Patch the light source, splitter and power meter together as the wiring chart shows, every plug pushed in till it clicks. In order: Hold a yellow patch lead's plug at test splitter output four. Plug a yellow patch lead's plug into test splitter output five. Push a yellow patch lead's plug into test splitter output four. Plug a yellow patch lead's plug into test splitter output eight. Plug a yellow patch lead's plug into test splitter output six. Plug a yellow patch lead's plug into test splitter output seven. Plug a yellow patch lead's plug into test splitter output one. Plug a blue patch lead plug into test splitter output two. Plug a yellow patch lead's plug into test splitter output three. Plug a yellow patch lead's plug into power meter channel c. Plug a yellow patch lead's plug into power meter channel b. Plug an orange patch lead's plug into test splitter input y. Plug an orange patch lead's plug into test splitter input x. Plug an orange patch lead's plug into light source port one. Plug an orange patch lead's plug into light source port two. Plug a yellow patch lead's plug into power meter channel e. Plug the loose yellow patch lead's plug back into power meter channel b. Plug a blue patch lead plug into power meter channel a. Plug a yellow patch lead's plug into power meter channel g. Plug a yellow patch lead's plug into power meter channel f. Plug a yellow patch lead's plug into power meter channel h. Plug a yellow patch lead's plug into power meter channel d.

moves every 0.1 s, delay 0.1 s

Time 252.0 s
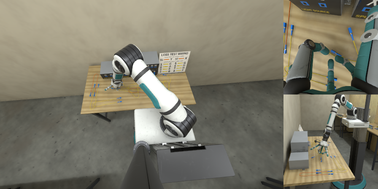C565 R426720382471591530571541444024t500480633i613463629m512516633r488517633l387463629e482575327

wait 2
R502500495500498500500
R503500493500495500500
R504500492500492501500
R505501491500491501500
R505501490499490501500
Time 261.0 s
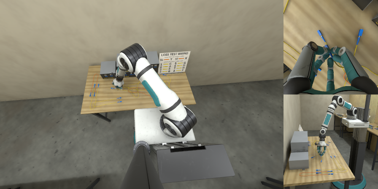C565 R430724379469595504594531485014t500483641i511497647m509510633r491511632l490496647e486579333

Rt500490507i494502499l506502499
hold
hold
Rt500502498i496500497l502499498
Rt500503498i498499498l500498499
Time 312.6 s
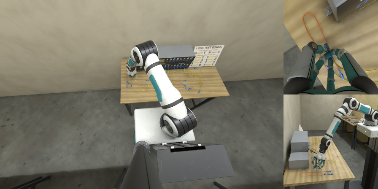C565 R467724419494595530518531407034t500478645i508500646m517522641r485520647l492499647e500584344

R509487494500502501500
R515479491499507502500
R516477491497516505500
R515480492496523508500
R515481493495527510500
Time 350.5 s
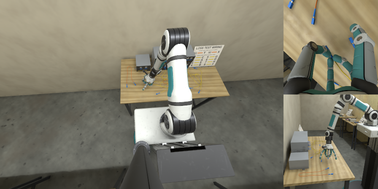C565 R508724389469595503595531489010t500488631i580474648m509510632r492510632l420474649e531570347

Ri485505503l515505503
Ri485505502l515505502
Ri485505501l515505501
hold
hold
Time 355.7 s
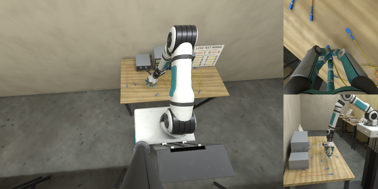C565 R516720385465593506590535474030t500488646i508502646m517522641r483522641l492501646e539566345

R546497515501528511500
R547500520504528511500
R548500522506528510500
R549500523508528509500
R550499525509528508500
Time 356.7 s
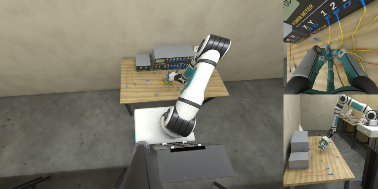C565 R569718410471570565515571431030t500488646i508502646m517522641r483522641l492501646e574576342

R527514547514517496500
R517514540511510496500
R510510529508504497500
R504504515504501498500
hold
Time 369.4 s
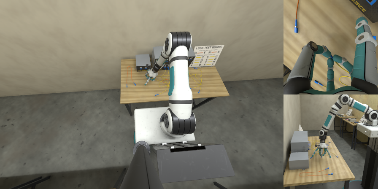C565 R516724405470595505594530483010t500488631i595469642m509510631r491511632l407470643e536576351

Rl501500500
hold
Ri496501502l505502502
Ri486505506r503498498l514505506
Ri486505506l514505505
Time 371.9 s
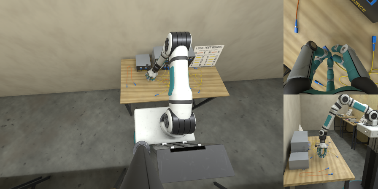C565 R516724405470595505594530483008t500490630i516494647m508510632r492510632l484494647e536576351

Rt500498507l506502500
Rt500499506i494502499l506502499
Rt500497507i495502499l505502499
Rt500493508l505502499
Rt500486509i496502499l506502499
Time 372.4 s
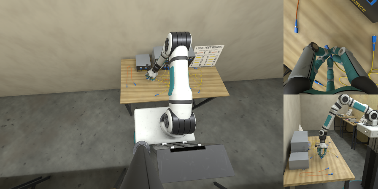C565 R516724405470595505594530483009t500489638i510497647m508510632r491510632l489496647e536576350

hold
Ri496501498l504501498
Ri494501497l503500497
Ri492501496l502499498
Ri490501495l503499498
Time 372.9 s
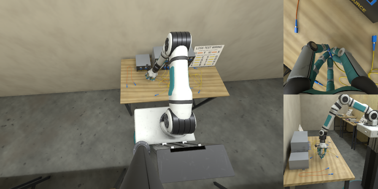C565 R516724405470595505594530483018t500475647i510497648m508510632r491510632l490497648e536576350

Rt500501500i489501494l506500496
Ri489502493m505506502r495506502l509502495
Ri487504492m504507502r496507502l513503492
Rm506510507r494511507
Ri488502493m505508506r494510506l513501493
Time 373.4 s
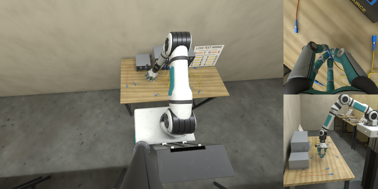C565 R516724405470595505594530483024t500476647i507498646m511514633r488513633l489498647e536576351

Ri489500494r497505505
Rm503503504r498502504
hold
hold
hold
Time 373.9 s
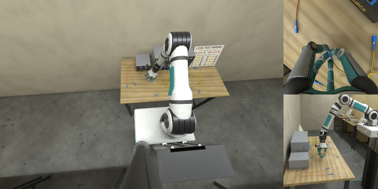C565 R516724405470595505594530483038t500476647i507499646m517522641r483522641l490498647e536576350

hold
Rt500508500
hold
Rt500507500
Rt500508498
Rt500510497
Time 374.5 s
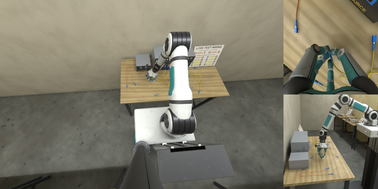C565 R516724405470595505594530483034t500482648i507499646m517522641r483522641l490499647e536576350

Rt500510496
hold
hold
hold
R509490496500503502500
R519481493500508504500
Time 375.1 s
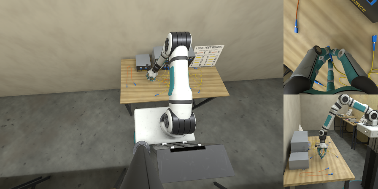C565 R516724405470595505594530483030t500487647i507501646m517522641r483522641l490500647e536576350

R529472491500516507500
R535468489500522511500
R539468491501524512500
R540472494502525512500
R542479499504525511500
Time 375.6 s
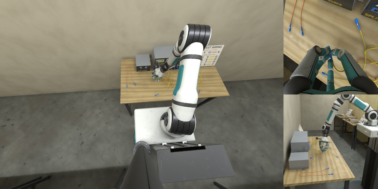C565 R531710401459590517578544456030t500487647i507501646m517522641r483522641l490500647e549563343

R544484504505525510500
R547488508506526509500
R548490510507526508500
R549491511508525507500
R549491514509525506500
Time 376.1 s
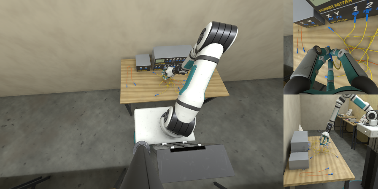C565 R555701405459579546540561432030t500487647i507501646m517522641r483522641l490500647e564559335

R546494522511523504500
R540496532512521502500
R532500542513519500500
R523502546513516499500
R516503539510509498500
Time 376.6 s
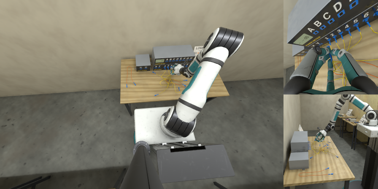C565 R579698421478564574507577436030t500487647i507501646m517522641r483522641l490500647e572566337

R511501528506504498500
R505499515503501498500
hold
hold
hold
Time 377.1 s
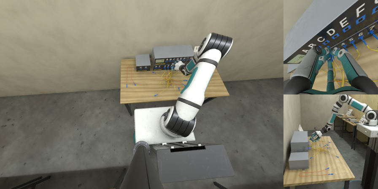C565 R585699433487556581504582444030t500487647i507501646m517522641r483522641l490500647e573573341

hold
hold
R499500499
R498500499
hold
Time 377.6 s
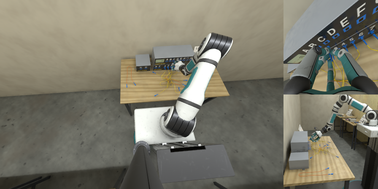C565 R585699434487556582504582444030t500487647i507501646m517522641r483522641l490500647e573573341

hold
hold
hold
hold
hold
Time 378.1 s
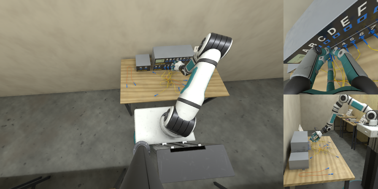C565 R584699434487556582504583444030t500487647i507501646m517522641r483522641l490500647e572573341

hold
hold
hold
hold
hold
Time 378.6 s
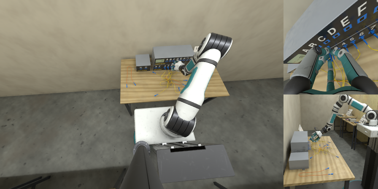C565 R584699434487556582504582444030t500487647i507501646m517522641r483522641l490500647e572573341

hold
hold
R500499505502499498500
R500499510504499495500
R499499509
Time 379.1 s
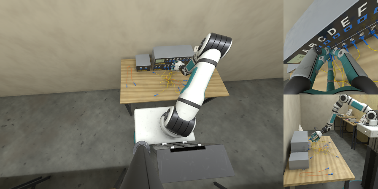C565 R584699435487556582505583445030t500487647i507501646m517522641r483522641l490500647e572574342

R499499506
R499499504
R499499503502500500500
R500499503507499501500
R500500503512499502500
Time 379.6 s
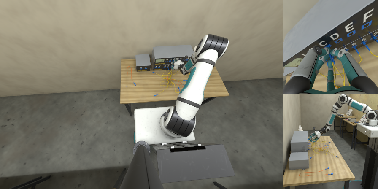C565 R584699439488552584508585448030t500488646i507502646m517522641r483522641l490501647e572577343

R500500503515500502500
R500500503515501502500
R500499503510500501500
R500498502505500501500
hold
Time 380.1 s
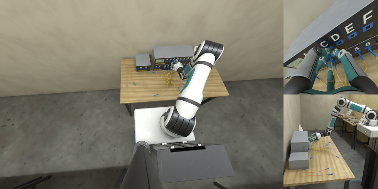C565 R584700440487534593506594466029t500489646i506503645m517522641r483522641l489502646e575584346

R500498502501500500500
hold
hold
hold
hold
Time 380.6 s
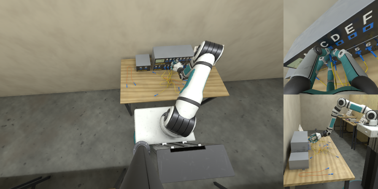C565 R584700440487533593505594467029t500489646i506503645m517522641r483522641l489502646e575585346

hold
Rt500504501m496495501r504495501
Rt500510499
Rm496495501r504495501
Rt500512497m496495501r504495501
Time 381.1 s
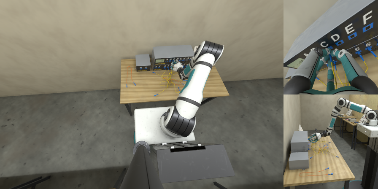C565 R584700440487533593505594468023t500490648i506503645m515519642r486519642l489502646e575585346

Rt500511495m496495501r504495501l513496494
R500499502t500511492m496495500r504495500
hold
Rt500495499m496495500r504495500
Rt500494499i490497495m496495500r504495500
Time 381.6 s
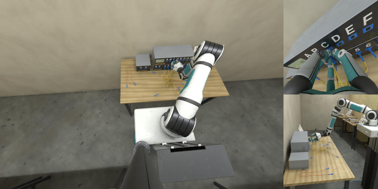C565 R584699440487533594505595468012t500494646i506502645m511515644r490514644l489501647e575585346

Rt500493499i490498495m496495500r504495500
Rt500497500m496495499r504495499l512500494
Rt500502501i490500494m496495499r504495499
Rt500504501m497494499r504495499
hold
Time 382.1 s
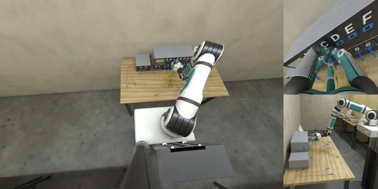C565 R584700440487533593505594467011t500488646i506500645m508513647r492511646l489499647e575585346

hold
hold
hold
R499497505
R499497507
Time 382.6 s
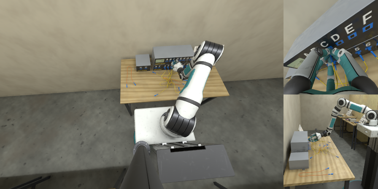C565 R584700440487533593505594467009t500490647i506500645m507512648r492511647l489499647e575585346

R499496509
R499497510
R499497509
hold
hold
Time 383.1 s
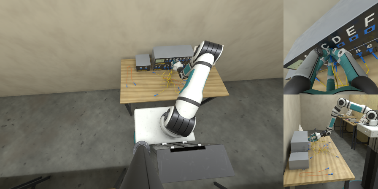C565 R584699442487533593505594468009t500491647i506500645m507512648r493511648l489500647e574585347

Rt500502500m497494499r503494499
Rt500503500
Rt500505499r503494499
Rr504492497
R499499504t500505497r506490494
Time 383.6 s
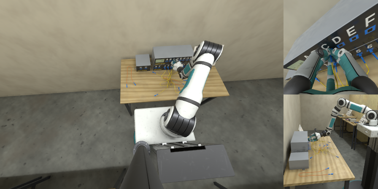C565 R584699442487533593505594468007t500492647i506500645m507512649r493510649l489500647e574585347

Rr507488493
hold
hold
R500498503
R500498501
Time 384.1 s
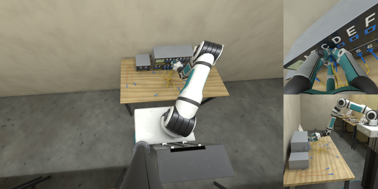C565 R584699442487533593505594468007t500492647i507500645m507512649r493509649l490500647e574585347

R500498499
R500498497
R500498497
R500498497
hold
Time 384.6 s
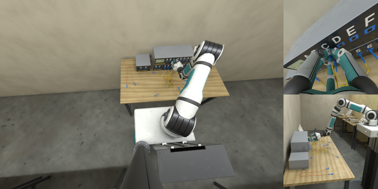C565 R584699441487533594505594468006t500492647i507499645m507511649r493509649l490499647e575585345

Rt500500499r502498497
Rt500501499
Rt500501498r503498497
Rt500503498r506495496
Rt500497499i500500499m504504501r501502499l500499499
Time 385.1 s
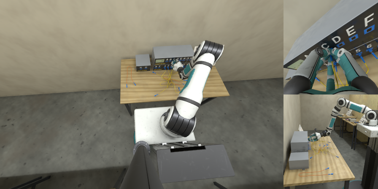C565 R584699440487533594505595468007t500491647i506498645m507511649r492510648l490498647e575585345

Rt500492499i506498501m504505500r496505500l494498501
Rt500491499m504505500
Rt500490500i506498501m504505500r495504500l494498500
Rt500496501i506498500m504505500r496505500l494498500
Rt500499501i506498500m504505500r496505500l494497500
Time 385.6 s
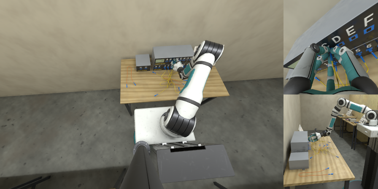C565 R584699440487533594505595468021t500482645i512497646m511516649r489514648l485496647e575584346

R500499499t500502501i506498500m504505500r497506500l495497500
Ri506498501m504505499r497506499
Rm504505499r497505499
Rm504505499r496505499
Rm504505499r496506499
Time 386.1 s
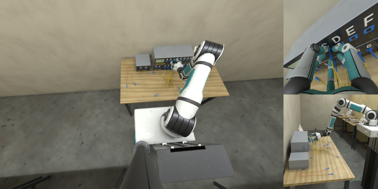C565 R584699440487533594505595468033t500482647i520494646m517523648r484522647l479493647e575585345

Rm504505499r495506500
Rm504505499r495507500
R500498498
R501492489
R501485477
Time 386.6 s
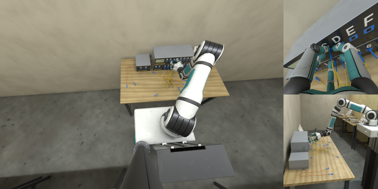C565 R584699440487533594505595468046t500482647i521494647m522530647r478530646l479493647e575584345

R502480471m500501500
R502479470
R502480470
R501481471
R501487481
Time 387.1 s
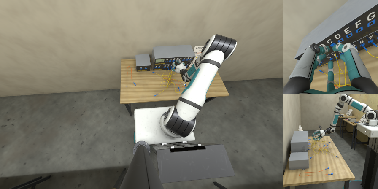C565 R585689426487533594505595468048t500482647i521494647m523531647r477531646l479493647e577572338

R500494493
R500499499
hold
R500499498t500493500i518494505m503503498r498503499l483494505
R497501489498499501500t500479495i579474493m501501495r500500495l422475492
